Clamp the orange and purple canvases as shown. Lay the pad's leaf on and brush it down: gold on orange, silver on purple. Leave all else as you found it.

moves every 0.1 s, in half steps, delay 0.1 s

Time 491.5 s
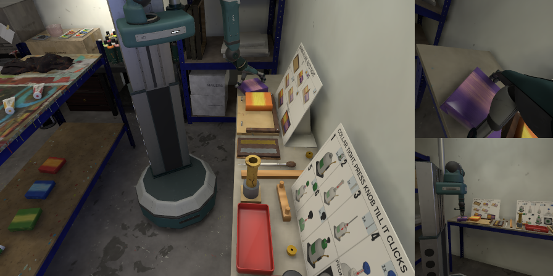C540 R547673574498600499595502532096t515466609i521628609m504629610e508533557

Rt500510507i500486510m500486510
Rt500506503i500490506m500491505
Rt500504502i500489506m500490505
Rt500503502m500489505
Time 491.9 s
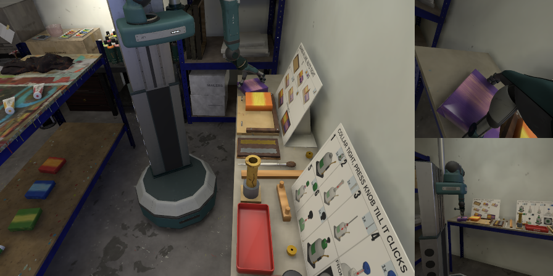C540 R548672574500600499595500532096t515478617i521621616m504625616e508533557

Rt500503502
Rt500500501
Rt500498499m500489505
Rt500499499
Rt500501500
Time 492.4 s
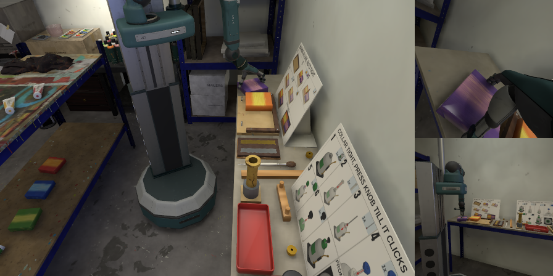C540 R548672574501600500595499532096t515480619i521619617m504623618e508533557

R490514497497500510500
hold
Rm500493501
R490514497
Rt500499499m500493502
Ri500491504m500493503
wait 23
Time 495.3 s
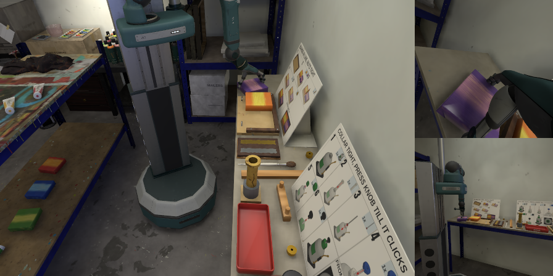C540 R548672574501600499595499532096t515480618i521619617m504622617e508533557

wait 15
R493504496i500492504
R494496498t500495498i500497500m500498500
R500492500t500487493i500507494m500505495
R506492502t500485489i500511491m500506494
R512494505t499490491i500512490m500509492
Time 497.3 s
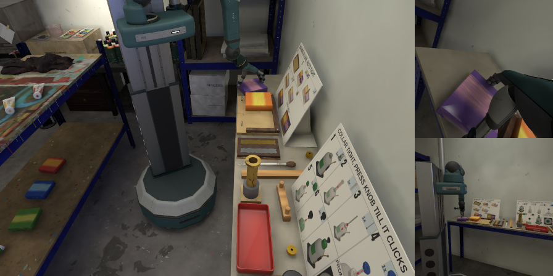C540 R548671574498600499595502532096t515475616i521618617m504621616e508531557

R512498505t500496495
R509498502t500498498
R504498501
Rt500499499
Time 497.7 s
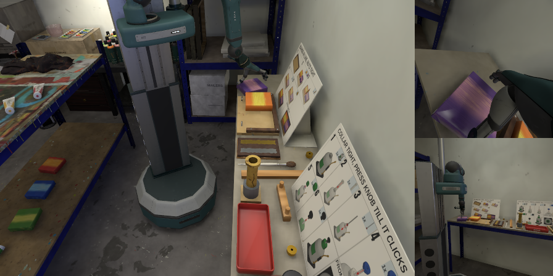C540 R550670575497600498595504532096t515465607i521629607m504630609e508530557

hold
R498502499
R496510499502500494500
R491520498503500490500
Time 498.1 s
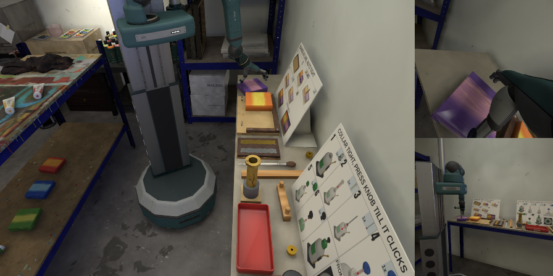C540 R550670575497600498595503532096t515464607i521630607m504630608e508530557

R491524498
R497522497501500496500
R498514499
hold
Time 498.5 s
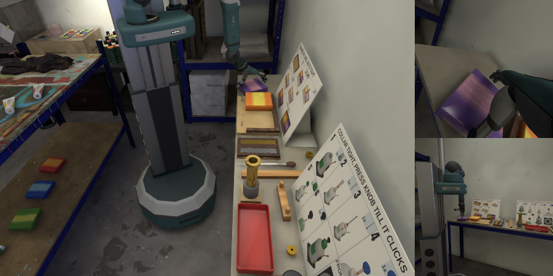C540 R549675575502600500595498532096t515464607i521630607m504630608e508535558

hold
R500500500t500504504i500495505m500495505
Rm500495504
Rt500504504i500495504m500495504
Rt500504503i500494505m500495504
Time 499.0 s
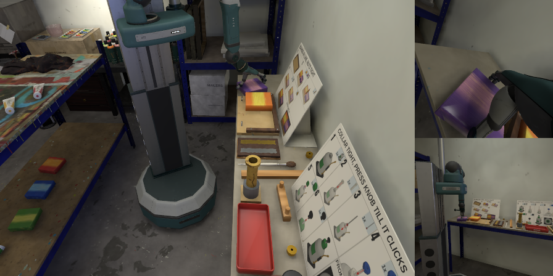C540 R549675575502600500595498532096t515467610i521625611m504626612e509536558

Ri500494505m500495504
Rt500503502i500499500m500495504
Rt500503502i500501498m500495504
Rt500503502m500495504
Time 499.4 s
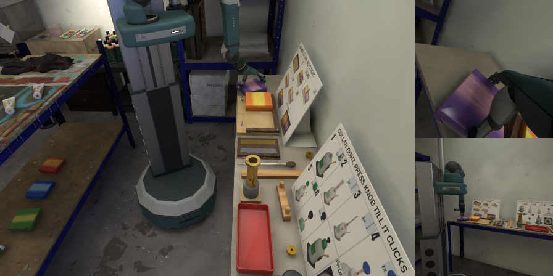C540 R549675575502600500595498532096t515471613i521622614m504620617e509536558

Rt500503502m500499500
Rt500500501m500498500
Rt500501500i500498501m500497500
Rt500504501i500496502m500495501
Rt500504502
Rt500504502i500497502m500495502
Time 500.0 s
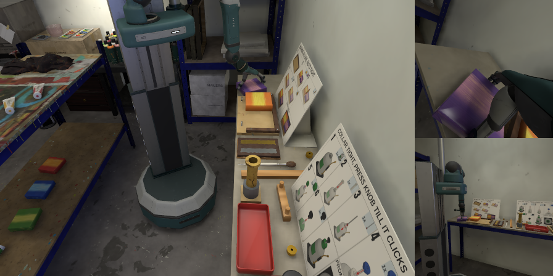C540 R549675575502600500595498532096t515474615i521621613m504618618e509536558

hold
hold
Rm500495502
Rt499504502i500498501
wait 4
R512500505
R524500509
R532500511
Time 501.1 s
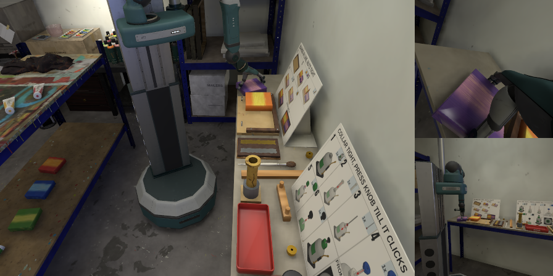C540 R550675575502600500595498532096t515475615i521619615m504618619e509536558

R532500511
R531500510
R526500509
R518500507
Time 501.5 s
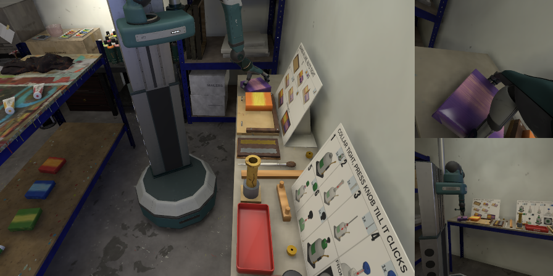C540 R556675577502600500595498532096t515475615i521619615m504618619e509538558

hold
hold
hold
hold
R497498497502500494500
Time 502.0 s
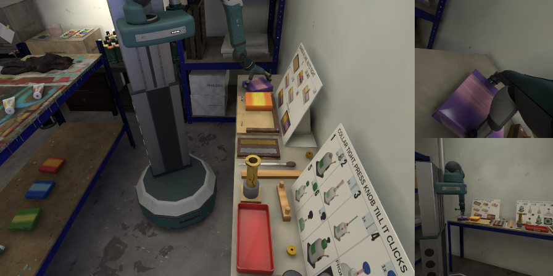C540 R558675578502600500595498532096t515475615i521619615m504618619e509538558

R494494498504500485500
R490490497508500478500
R488488495509500474500
R485488496511500471500
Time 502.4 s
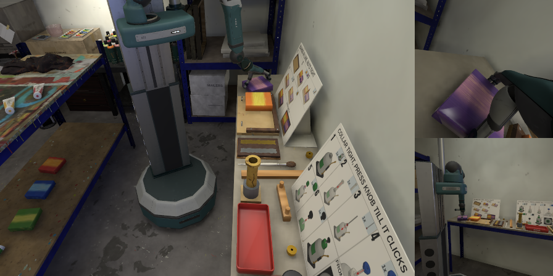C540 R558674578511599503594489532096t515475615i521619615m504618619e509538558

R484488494510500469500
R484488494510500469500
R484490494510500469500t500503501i500498501m500494502
R482490493511500471500
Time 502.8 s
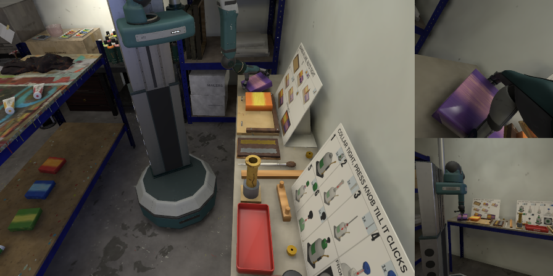C540 R556671577531595509589467530096t515475615i521619615m504618619e509542558

R481492495511500471500
R481492495510500469500
R481494495511500468500
R480494493511500468500
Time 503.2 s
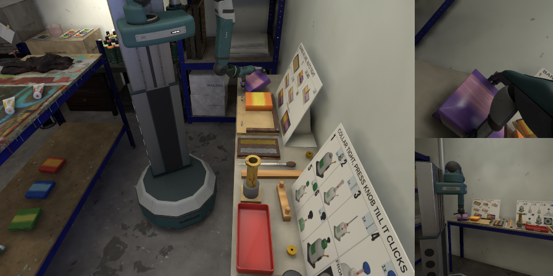C540 R553668576550585516581448527096t515476615i521619615m504618619e508550557

R481496492510500469500
R484496494508500475500
R488496495507500482500
R493492499505500488500
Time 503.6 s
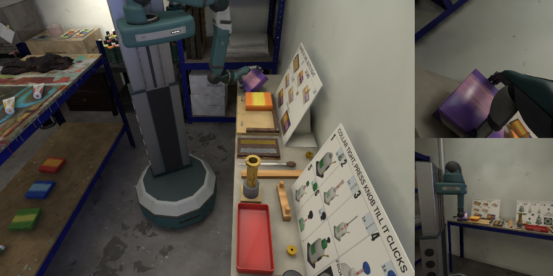C540 R550666575566572521568431523096t516476616i521619615m504618619e507560557

R496486499t498501501m501493502
R498482499
R500482500
R500488500
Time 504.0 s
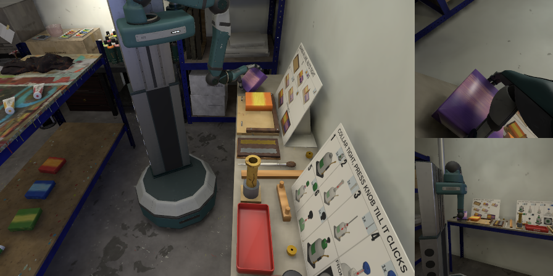C540 R549664575570568522565427522096t515475616i521619615m505617620e507561557

hold
hold
hold
R500482500
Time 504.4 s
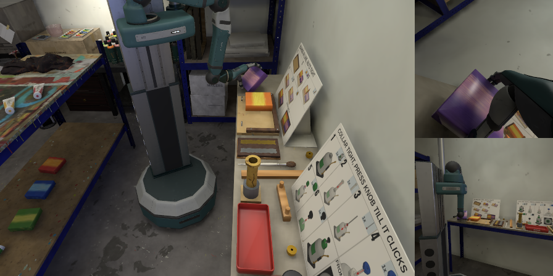C540 R549662575570568522565427522096t514475616i521619615m505617620e507559557

R500466500
R500454500t500502500m500495501
R500452497
R499452489500502500500
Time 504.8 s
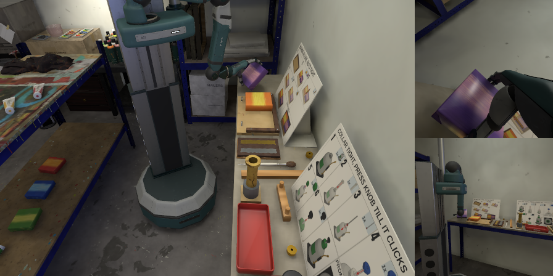C540 R549655575569568522565427522096t515476616i521619615m505617620e508554557

R498456477498504499500
R497472453497510497500
R495486431495514496500
R494494417494518498500
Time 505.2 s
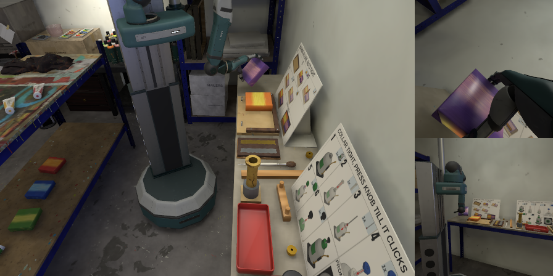C540 R549648568571568518565427520096t516476615i521619615m505618619e510546555

R493498411494518498500
R495496412493520496500
R493498411493520496500
R493496411491520498500
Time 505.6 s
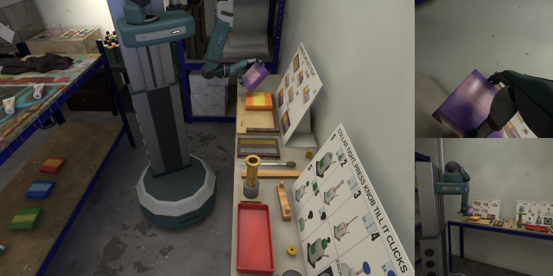C540 R547647550574567505566426515096t516476615i521619615m505618619e512546544

R495498410493520499500i500497502m500493502
R495496410493522499500
R493496411493522499500
R493496411493522499500
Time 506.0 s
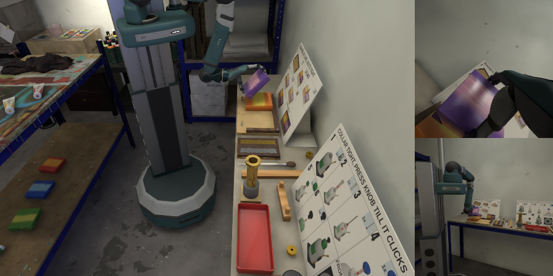C540 R546647531574567491567426508096t516476615i521619615m504617620e513547531

R493496411493520499500
R493496411493522499500
R495496412493520499500
R497498419493518499500
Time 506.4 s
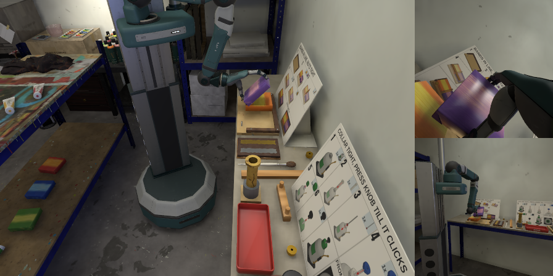C540 R545646513572566477568426502096t516476615i521619616m504617620e512547518

R495498428494516501500
R493500440497514500500
R494504451499512502500
R495522465500508500500
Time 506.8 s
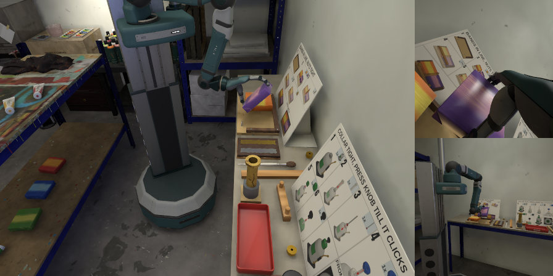C540 R544646499569565467568426497096t516476615i521619616m504617620e510546508

R498538480
R498546490500502500500
R498544496
R498536499
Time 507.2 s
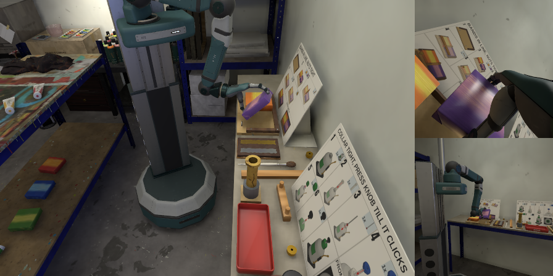C540 R544654495568565465568426495096t516476615i521619616m504617620e508553505

R500528500
R502518501499500504500
R502512501499500510500
R506506499502500517500
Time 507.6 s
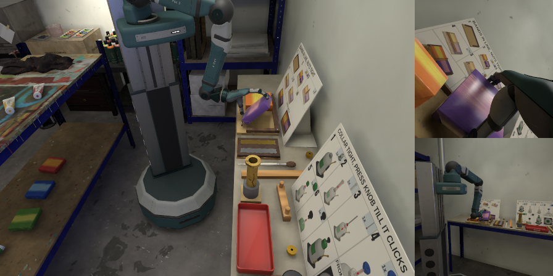C540 R544659495567566465569428495096t516476615i521619615m504617620e507558505

R508506499505500522500t497501501
R511504499504498527500
R510504501505498528500
R508504499505498528500
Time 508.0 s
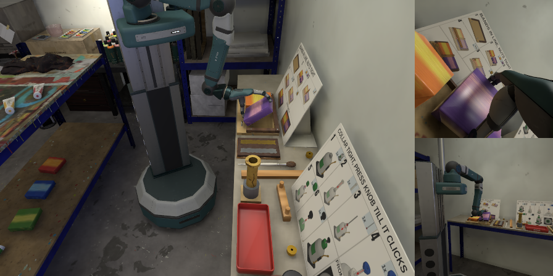C540 R545661495555577468580440494096t515476616i521619615m504617620e508551505

R507506498505498528500
R507506498505498528500
R507508498505498525500
R508508499505498525500
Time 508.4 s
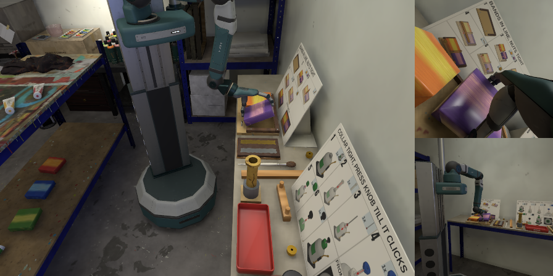C540 R546663495540587471590457493096t514476616i521619615m504617620e509542505

R507510498507498526500t500501500
R506510499507500526500
R504510498507500526500
R504512498507500526500
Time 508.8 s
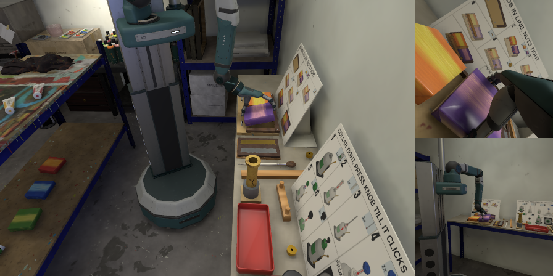C540 R547666495523594476596475492096t515476616i521619615m504617620e509535505

R504512498507500526500
R503512500506500524500
R503512500506500521500
R503516500504500514500
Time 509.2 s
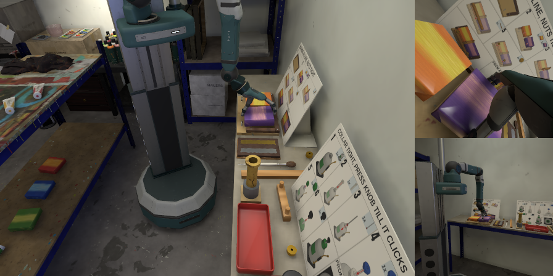C540 R547669495506598481599492492096t516476616i521619615m504617620e508531506

R500518500502500507500
R500512500500500503500
R500504500
hold
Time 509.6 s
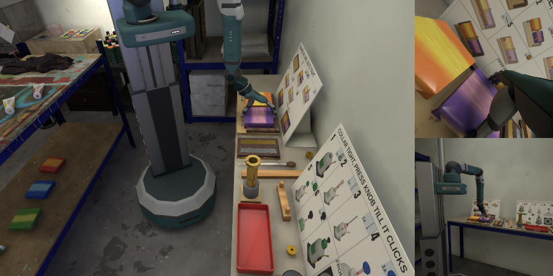C540 R547671495501598483600498492096t515476616i521619615m504617620e509532506

hold
R502502494
R505502491
R507502488
R509500486
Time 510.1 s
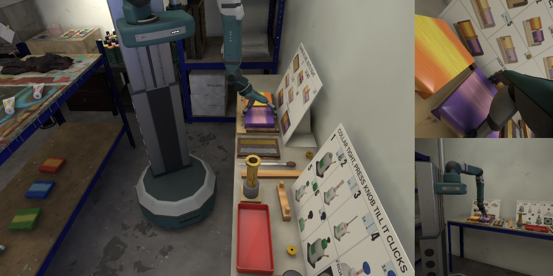C540 R548671494501598482600498492096t515476616i521619615m505617620e508532505

R509500486497500500500
R506500487
R505500491
hold
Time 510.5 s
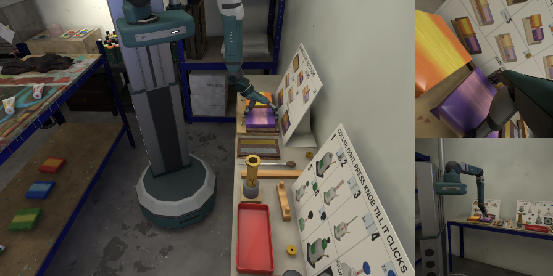C540 R549671492500598481600498492096t517475616i522619615m505617620e508532504

hold
Rt498501501i500499501m500497501
Rt499500500i500501500m500501500
Rt499498498i500502498m500502498
Rt499496497i500504496m500504496
hold
Rt500498499i500501500
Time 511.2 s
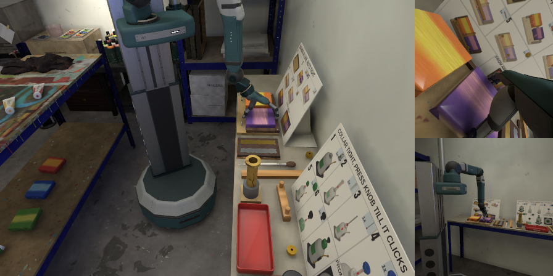C540 R549671492500598481600498492096t517472614i522621614m505619618e508532504

Rt501500500i500498502m500501500
hold
Rt500501500
hold
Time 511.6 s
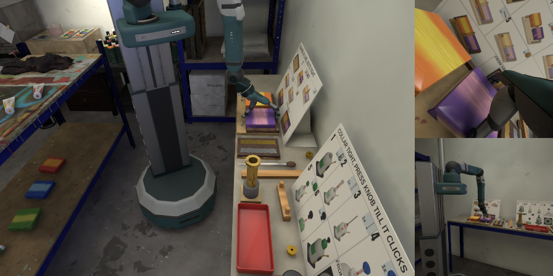C540 R549671491500598481600498492096t517469612i522621614m505622616e508532504

Rt500502501
R500492500t500502501
R502474501
R491456495501504498500
R473444483503508500500i500501500m499503498
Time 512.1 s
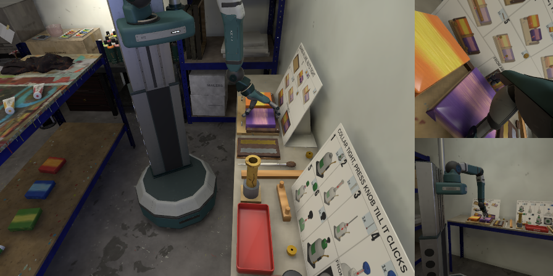C540 R550669491501598481600498492096t517470612i522621614m505622616e508530504

R451448465503516500500t499500500i500501499
R427464447504524498500i500501499m499501498
R410478436504530498500
R404484431506532499500
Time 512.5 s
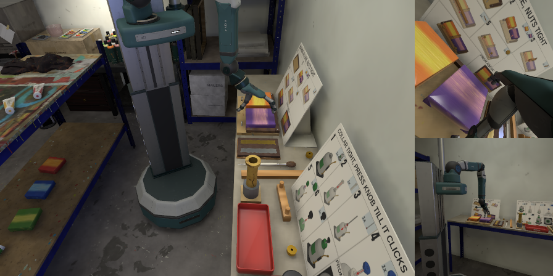C540 R540659485500599483598497481096t516470612i522622613m504624615e504520499

R405484429506534499500t499500501
R405484429504534498500
R404482428503536497500
R404482428505538497500
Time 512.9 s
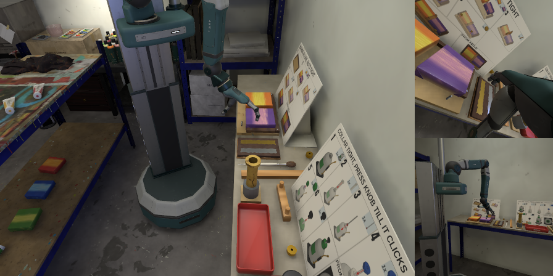C540 R521656472498599488591496458096t515471613i522622613m504623614e496516486

R404484428505538497500
R405484429503538497500i500501500
R405484429503538497500
R404484431503538497500
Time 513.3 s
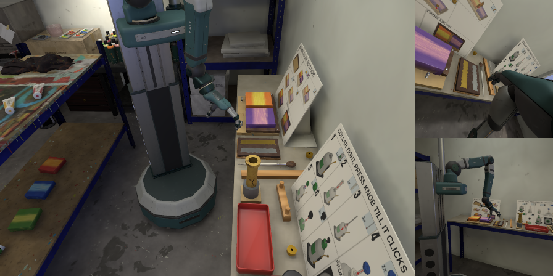C540 R502652458498600491576496435096t515471613i522622613m504623614e484513473

R406484432503538497500
R406484432503538497500
R406484432503538497500
R404482431503538497500
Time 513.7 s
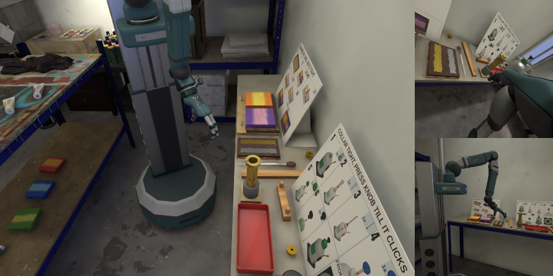C540 R484649445500600494556495417096t515471613i522623613m504623614e469509463

R403482432501538496500
R399482437501538496500
R397482443501538496500
R391482453502538494500
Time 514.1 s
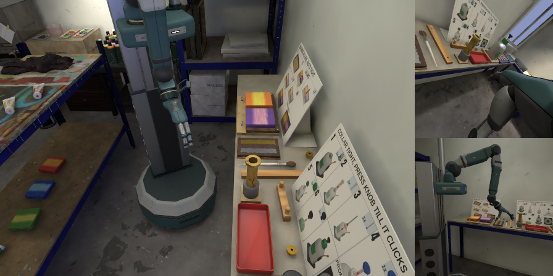C540 R465645432502600496531495405096t515471613i522623613m504623614e452506458

R388482466502540494500
R383482481499538494500
R383482497499538494500
R383482509499538494500
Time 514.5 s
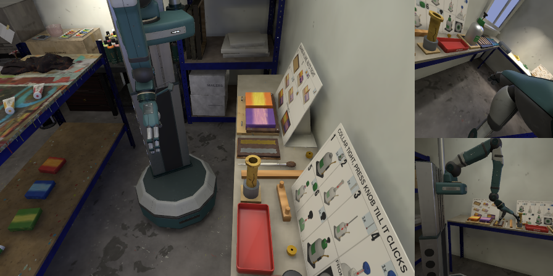C540 R443641425506600496503496400096t515471613i522623613m504623614e435502456

R384482518501538496500
R384484523501538496500
R386484527498538496500
R386484527498538496500
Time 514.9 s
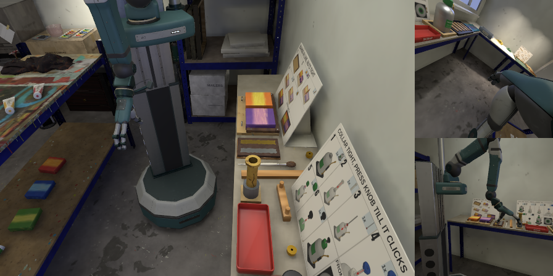C540 R420638427509599494476497403096t515471613i522623613m504623614e419498458

R386484527498538496500
R388482529498538496500
R388482529498538496500
R386484527498538496500
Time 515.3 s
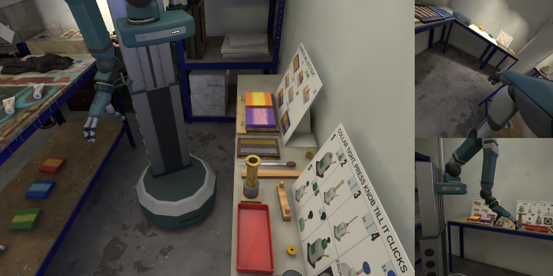C540 R398634433510599490450497413096t515471613i522623613m504623614e403495464

R385484529498538496500
R384484531498538496500
R384482531498536496500
R382482529497536497500
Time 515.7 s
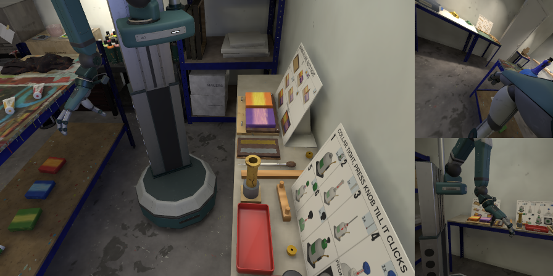C540 R375631438511598486428498430096t515471613i522623613m504623614e390492472

R384482531497534497500
R384482531497532497500
R386482530497532497500
R392484530495530496500
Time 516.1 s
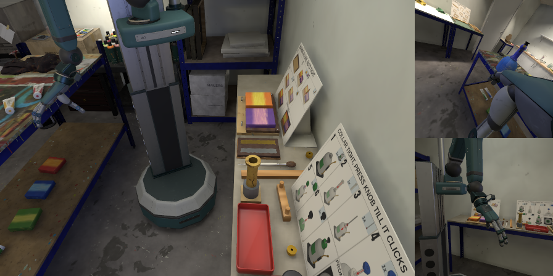C540 R352627443510598481414499450096t515471613i522623613m504623614e380490482

R405486527497526497500
R428488521498518499500
R454492514500510500500
hold
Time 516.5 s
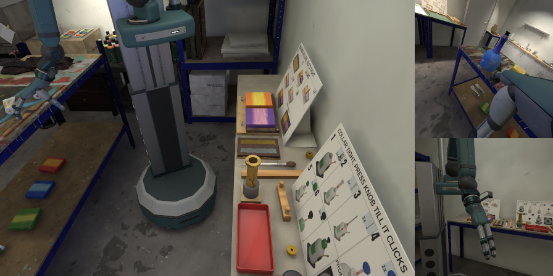C540 R333624448509597477406501466096t515471613i522623613m504623614e375490489

hold
hold
R499500502
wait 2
Rt500501501i498497502m500493502
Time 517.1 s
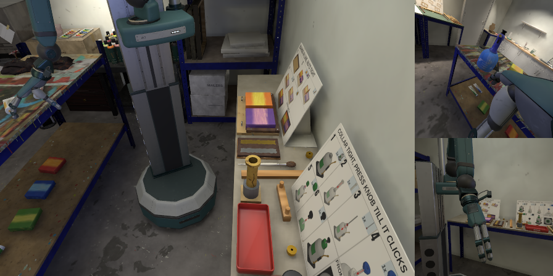C540 R330624449508597477405500468096t515471613i522623613m504623614e374490490

Rt501506505i497492506m500463503
Rt503511508i495487509m501433484
Rt501514508i496486508m502435465
Rt501511505i497489505m501460460
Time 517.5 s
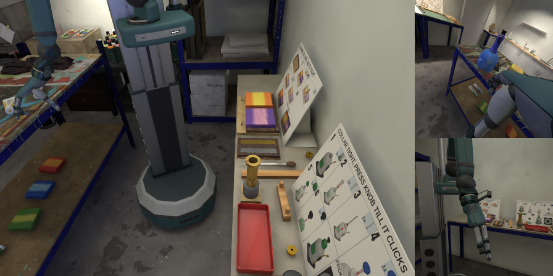C540 R330624449508597477405500468096t517479619i518614620m505569609e374490490

Rt498507502
Rt499503501
Rm500499496
hold
